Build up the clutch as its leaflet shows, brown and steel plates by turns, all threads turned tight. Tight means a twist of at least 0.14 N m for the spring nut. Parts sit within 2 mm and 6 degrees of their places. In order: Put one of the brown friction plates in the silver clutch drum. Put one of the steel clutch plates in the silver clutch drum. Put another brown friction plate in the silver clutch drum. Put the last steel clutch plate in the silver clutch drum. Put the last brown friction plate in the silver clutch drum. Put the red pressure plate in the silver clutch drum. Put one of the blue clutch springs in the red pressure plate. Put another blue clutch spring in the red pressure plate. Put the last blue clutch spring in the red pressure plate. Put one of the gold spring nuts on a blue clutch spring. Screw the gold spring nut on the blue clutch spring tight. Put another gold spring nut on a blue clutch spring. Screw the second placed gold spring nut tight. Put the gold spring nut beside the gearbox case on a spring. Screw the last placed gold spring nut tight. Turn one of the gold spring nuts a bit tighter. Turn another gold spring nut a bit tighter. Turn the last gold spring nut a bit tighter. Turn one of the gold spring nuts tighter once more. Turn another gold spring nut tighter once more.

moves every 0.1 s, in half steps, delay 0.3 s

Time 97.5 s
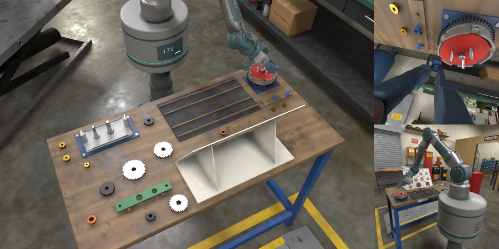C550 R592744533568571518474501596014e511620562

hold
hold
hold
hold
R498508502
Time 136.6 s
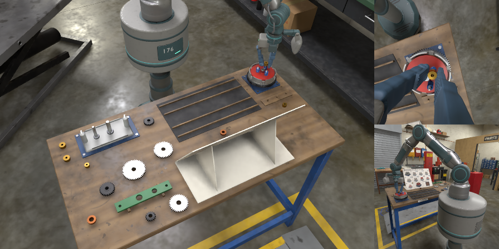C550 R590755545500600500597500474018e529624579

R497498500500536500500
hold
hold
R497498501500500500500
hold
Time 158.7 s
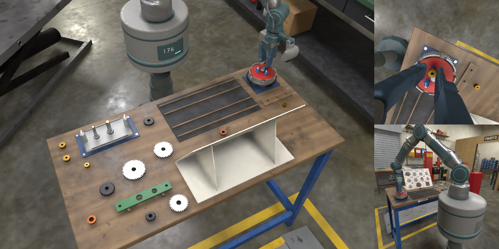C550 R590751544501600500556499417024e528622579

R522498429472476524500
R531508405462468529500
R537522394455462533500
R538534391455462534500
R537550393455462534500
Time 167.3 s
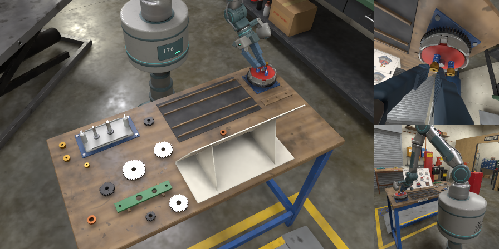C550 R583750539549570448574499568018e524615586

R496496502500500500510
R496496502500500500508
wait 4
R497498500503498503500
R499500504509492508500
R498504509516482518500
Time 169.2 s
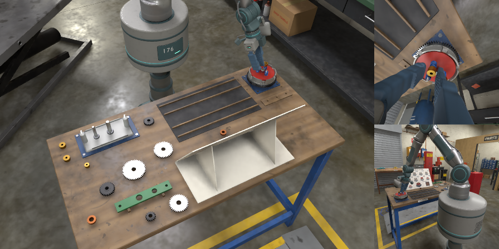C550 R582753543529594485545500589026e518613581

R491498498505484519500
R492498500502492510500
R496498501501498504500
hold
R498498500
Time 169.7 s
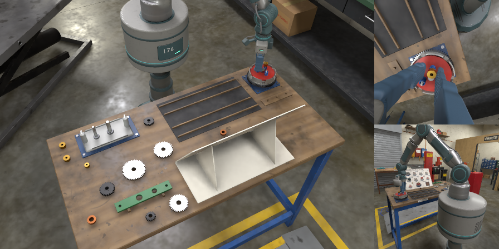C550 R580754543502600500520500598026e523619578

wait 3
R498498500
hold
hold
R498498500500500500475
hold
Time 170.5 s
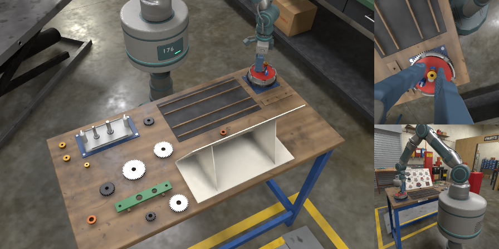C550 R580754543500600500519500598026e524619578

hold
hold
R496496503500504498500
R500496500500540498500
R502496500500584500500
R503496497500606500500
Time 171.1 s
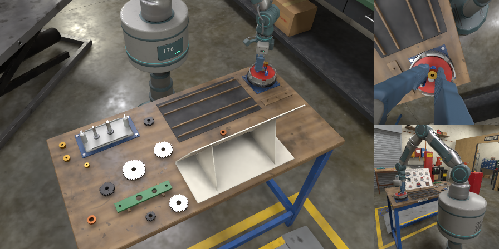C550 R580754543500600500519500598018e524620577

R503496496502608499500
R502496496502608499500
R501496496500608500500
R498496495500608500500
R497496495500610498500
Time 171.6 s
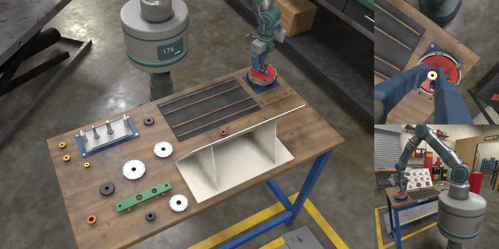C550 R581754542500600500579500561018e524620577

R496496494500610500500
R495496495500608500500
R494496496500608500500
R493496497500610500500
R493498498500610500500
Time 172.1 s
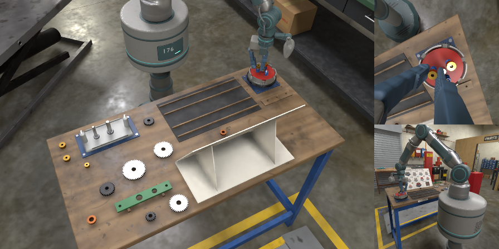C550 R581754540500600500593500464018e525621576

R491498499501608498500
R491498501501608498500
R491498502500604500500
R494498502500568500500
R498498502500526500500
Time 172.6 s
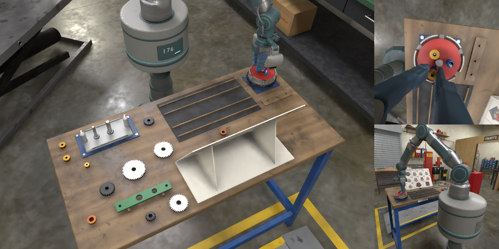C550 R579754539501600500518500402018e524621575

hold
hold
R498498501
hold
hold
hold
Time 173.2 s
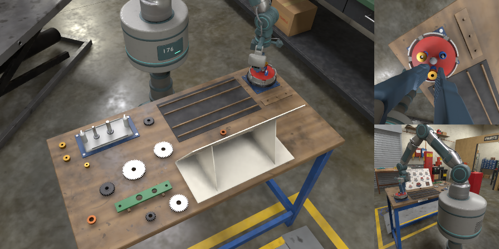C550 R578754539501600500468500405018e523620575

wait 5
R498498501500500500510
R498498501500500500506
hold
hold
R496496501
hold
R500496500500474500500
R505496496500428500500
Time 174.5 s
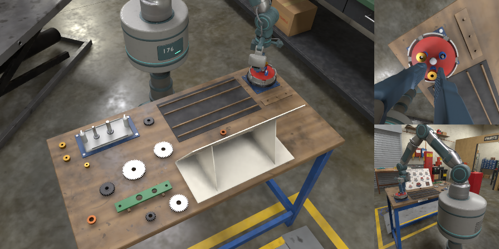C550 R578754539500600500468500405024e523620575

R509496496500396500500
R508498499500386500500
R507498505500384500500
R508496507500384500500
R506496509498386499500
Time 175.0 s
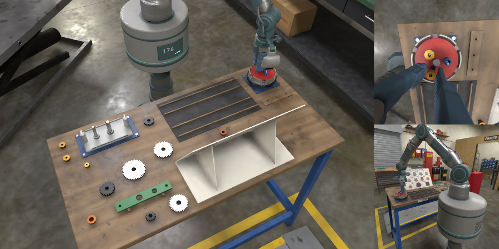C550 R580754538500600500524500403024e524621575

R503496511499386499500
R500496512500386500500
R498496511500386500500
R496498513500386500500
R493498511500386500500
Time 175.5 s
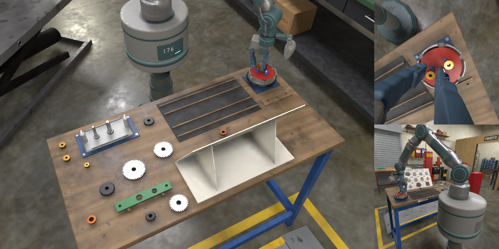C550 R582754540500600500597500477024e525621576

R490498512500386500500
R490498510500384500500
R488496508500384500500
R486496505500386500500
R486498502500386500500
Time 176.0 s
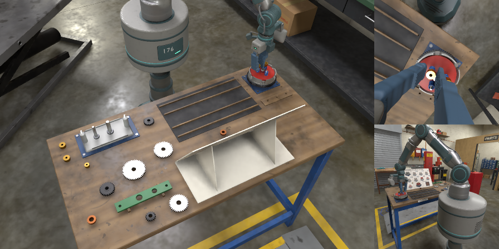C550 R581754543501600500566500575024e525620578

R486498501498386500500
R486496497498386500500
R487496495499386502500
R490498493499386502500
R495498491500384500500
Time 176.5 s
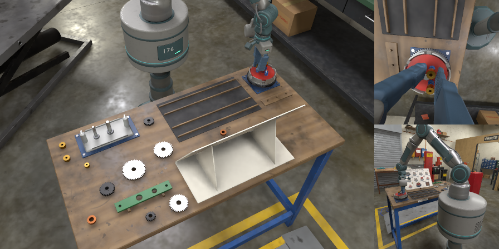C550 R578754544501600500464501593024e523619578

R495498491500410500476
R497498495498458501500
hold
R499496502499500498500
hold
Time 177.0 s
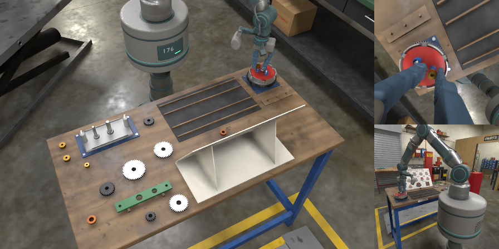C550 R577754542500600500404500526023e523619576

hold
R499496502500526500500
R502496506500572500500
R505496507500604500500
R507496508502614499500
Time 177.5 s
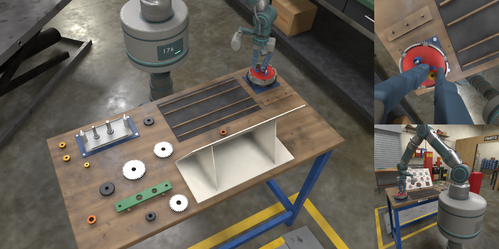C550 R577754542500600500404500527018e523619577

R507496505500616497500
R508496503500616497500
R508496501501614498500
R508496500500614498500
R508496498500614498500
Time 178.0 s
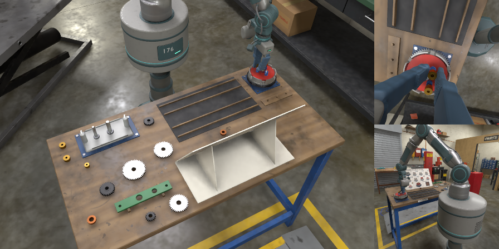C550 R578754543500600500470500595018e524619577

R507496496500614498500
R506496495501616497500
R505496493500616497500
R503496493500614497500
R502496492499614497500
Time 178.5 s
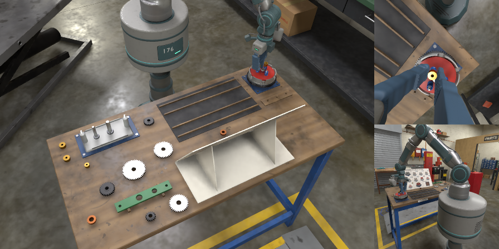C550 R581754543499600500570500571018e525620577

R498496491499616498500
R496496492500616500500
R495496493500614500500
R493496494500614500500
R492496496500614500500
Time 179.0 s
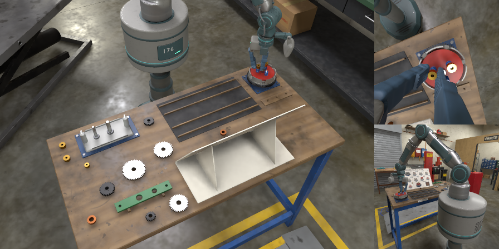C550 R581754540501600500596500471018e525621576

R491496498500616500500
R491496500500616500500
R489498501500614500500
R492498501500588500500
R496496503500542500500
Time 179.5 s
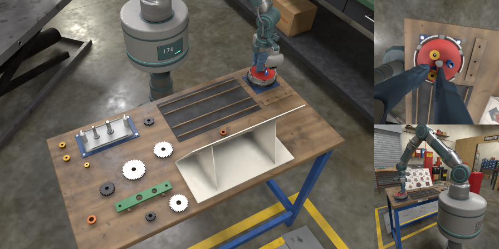C550 R579754539501600500518500402018e524621575

hold
hold
R498496501502500499510
R498496501502500499506
hold
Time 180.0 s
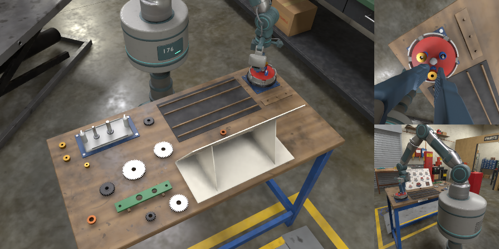C550 R578754539500600500468500405018e523620575

R499498503
R499498503500492500500
R502498499500452500500
R505496496500408500500
R508496497498388500500
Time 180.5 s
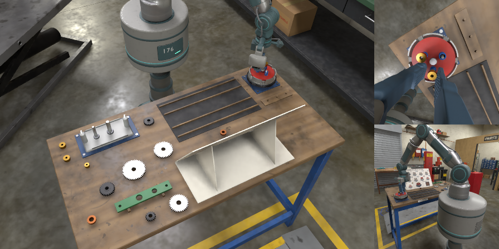C550 R579754539501600500468500405024e523620575

R508498502498384498500
R507498506500384498500
R505496507500386500500
R505496509500386500500
R503498513499386498500
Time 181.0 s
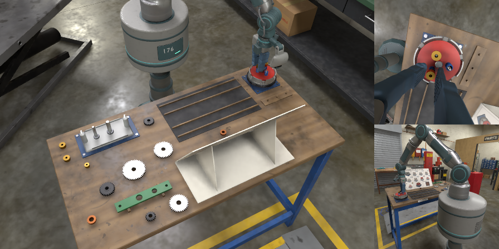C550 R581754539501600500554500416024e524621575

R499498512499386498500
R497496511500384500500
R494496512500384500500
R491498513500386500500
R489498510500386500500
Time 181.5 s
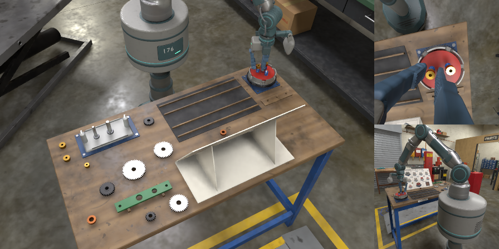C550 R582754541501600500600499509024e525621576

R489498509500386500500
R488496505500386500500
R486496503498386501500
R485498500498386501500
R486498499500384500500
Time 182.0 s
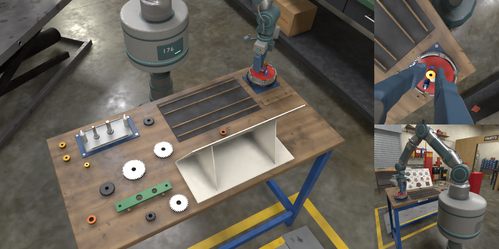C550 R580754544501600500539499592024e524620578

R486496496500384500500
R487496495500386500500
R491498492498386499500
R496498490497394500476
R499498494498434501500
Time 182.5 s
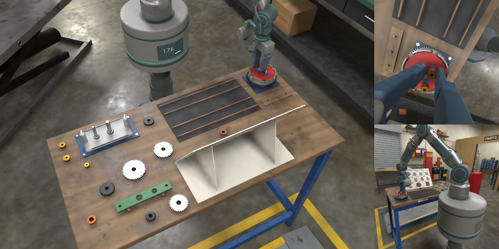C550 R577754543501600500436500577024e523619577

R499496498500476500500
hold
hold
hold
R498496501499510498500
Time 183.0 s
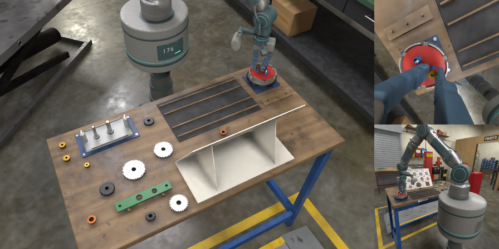C550 R577754542500600500403500525018e523619577

R501496502499550498500
R504496505500592500500
R504496505500612500500
R506496505500616497500
R507496504500616497500
R506496501501616498500
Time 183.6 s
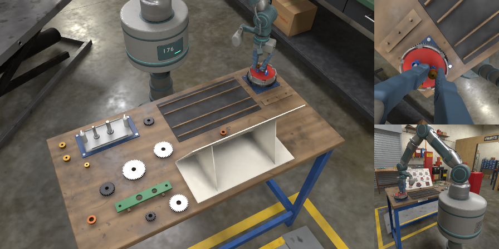C550 R577754542500600500418500557018e523619577

R506496500501614498500
R506496499500614498500
R506496497500614498500
R505496496501614497500
R504496495501614497500
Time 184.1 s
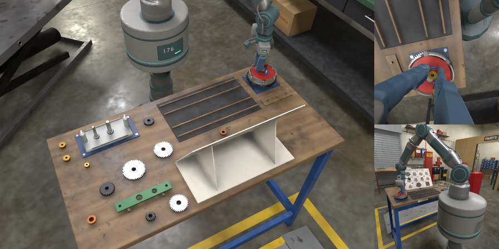C550 R580754543500600500513500599018e524620577

R503496494500616500500
R502496494500616500500
R500496494501614498500
R497498494500614498500
R496498494500614500500
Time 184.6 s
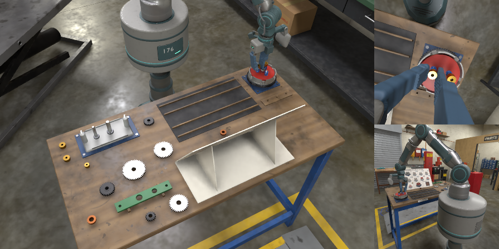C550 R581754542500600500594500535018e525621577

R494498495500614500500
R494498497500616500500
R493498498500616500500
R493498500500614500500
R493498501500614500500
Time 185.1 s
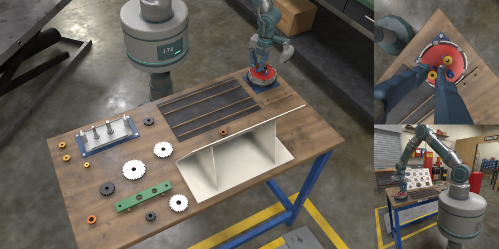C550 R581755539501600500575500434018e524621575

R493498503500608500500
R496498502502566500500
R500498502502522500500
R501498502500504500500
hold
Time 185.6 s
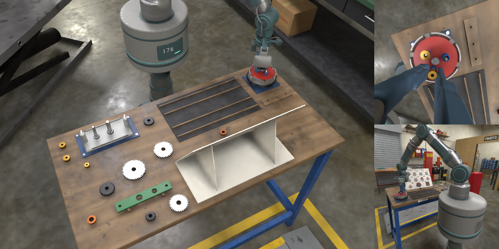C550 R578755539501600500478500403018e523620575

hold
R498498501500500500500
hold
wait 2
R498498501500500500500
hold
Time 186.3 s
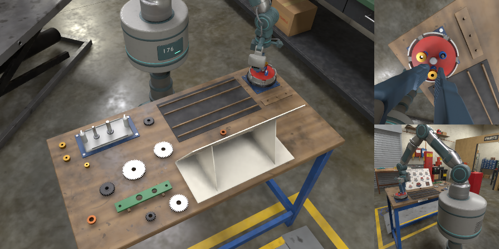C550 R578755539500600500467500406018e523620575

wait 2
R498498501500498500510
R498498501500498500506
hold
R496496501500500500500
hold
R500496500499468498500
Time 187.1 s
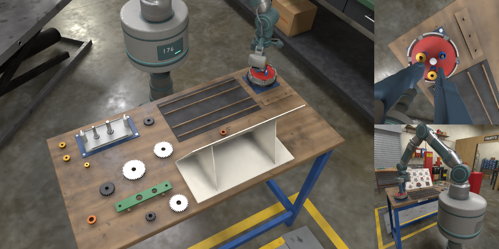C550 R578755539500600500467500406026e523620575

R507498495499420498500
R509498496500392500500
R510498499500386500500
R507496505498386500500
R507496509498386499500
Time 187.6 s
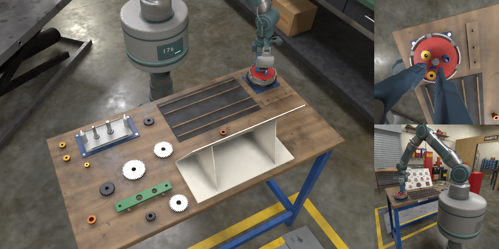C550 R580754538501600500505500400024e524621575

R505496511500386500500
R504498510500384500500
R502498511500384500500
R498498511500386500500
R495496513500386498500
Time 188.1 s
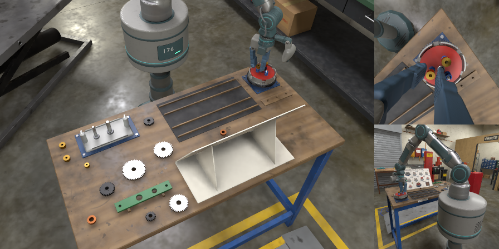C550 R582754540500600500591500458024e525622576

R493496511500386498500
R490496511500386500500
R489498510499386502500
R487498507499386501500
R486498505500386500500
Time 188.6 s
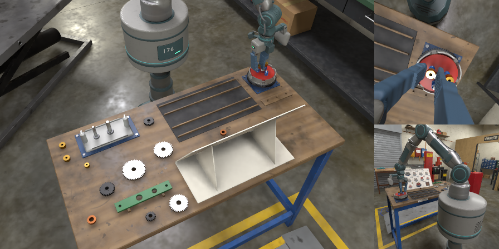C550 R582754543501600500579499561024e525621577

R486498501500384500500
R486496500500384500500
R486496497500386500500
R487498494499386502500
R489498492497386501500
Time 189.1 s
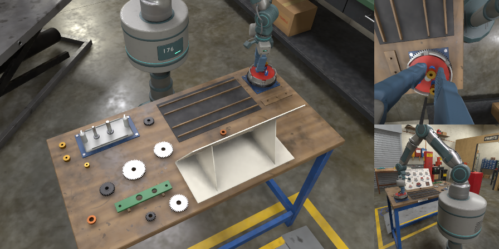C550 R579755544501600500483500599024e524619578

R495498490498386499476
R497496492500416500500
R498496496498462501500
hold
hold
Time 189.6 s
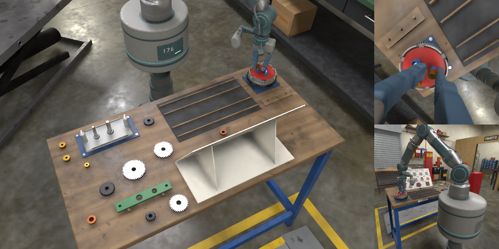C550 R577755542501600500406501534024e523619577

hold
hold
hold
hold
R501496502501530498500
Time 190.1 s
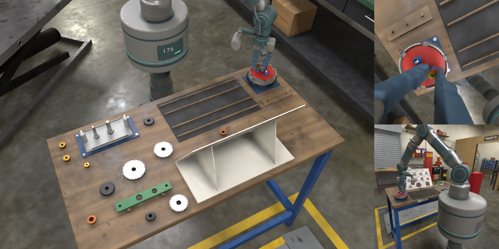C550 R577755542500600500403500525018e523619577

R503496505501576498500
R505496507499606498500
R506496506500616500500
R507496505501616499500
R508496503501616498500
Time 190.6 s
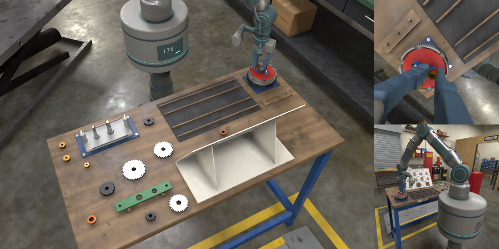C550 R577755542500600500419500559018e523619577

R508498501501616498500
R508498499500616498500
R508498498500616498500
R507498496499616498500
R504498495499616498500
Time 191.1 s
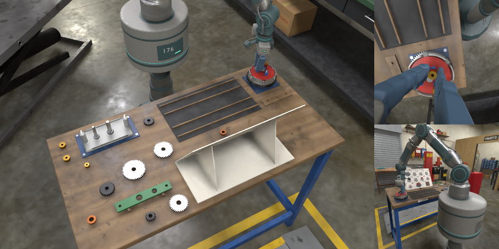C550 R579755543500600500514500599018e524620577

R503498495500616497500
R502498494500616497500
R501498494499616497500
R499498494500616500500
R498498494500616500500
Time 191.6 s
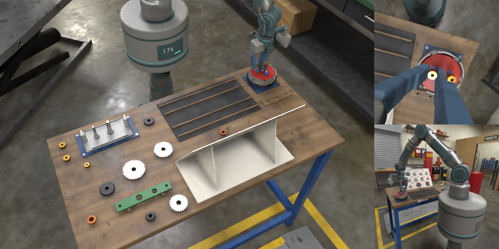C550 R581755542500600501594500533018e525621577

R495498495500616498500
R494498496499616498500
R493498498500616500500
R493498499500616500500
R493498501500616500500
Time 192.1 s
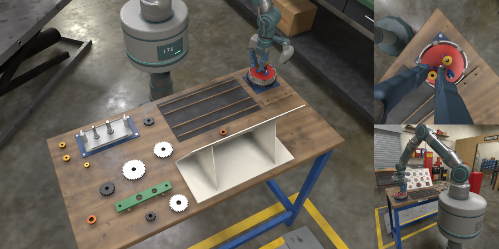C550 R581755539501600500573500432018e525621575

R491498502502616501500
R494498502502586500500
R498498502500540500500
hold
hold
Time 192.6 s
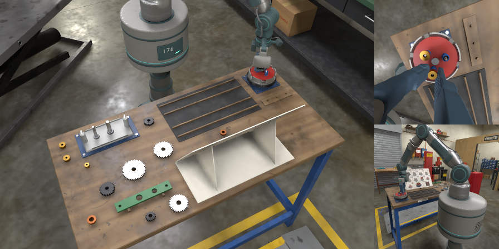C550 R578755539501600500477500403018e524621575

R498498501
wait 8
R498498501500500500510
R498498501500500500506
hold
hold
R498496501500486500500
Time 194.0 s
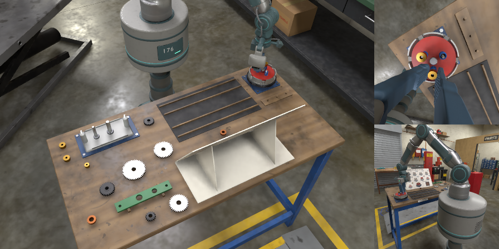C550 R578755539500600500468500405018e523620575

R503496497500442500500
R509496495500402500500
R510498499500388500500
R508496505500386498500
R507496506499386498500
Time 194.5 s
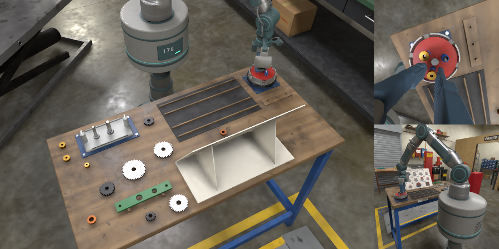C550 R579755538500600500497500400024e524621575

R505496507498386499500
R504498511500384500500
R501498512500384500500
R499498512500386500500
R496496513500386500500
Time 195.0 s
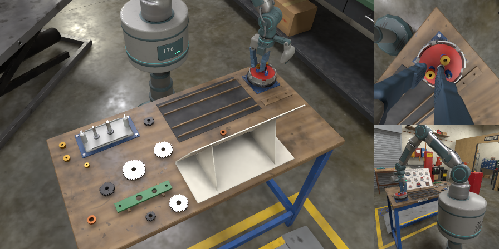C550 R582755539501600500587499450024e525622576

R496496512500386500500
R493496511500386500500
R488498510500386500500
R487498507500386500500
R487498506500384500500
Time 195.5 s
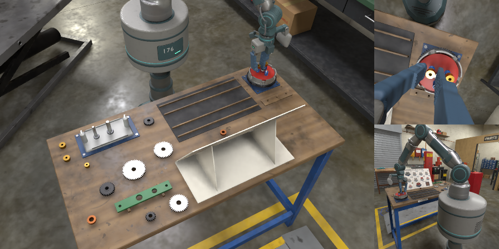C550 R582755542500600500584500554024e525621577

R487498505500384500500
R486498501500386500500
R486496498498386500500
R487496495498386500500
R488496493500386500500
